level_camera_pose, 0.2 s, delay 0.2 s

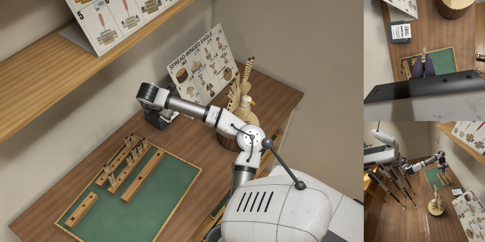R -74 1060 891, 21 91 36, 84 2 -54, 6. Base. Camera 2209, -1 78 63, 100 1 0
R482765473521591536584502446006 B500500500

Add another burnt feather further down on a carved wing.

R514754472533581548583499444000
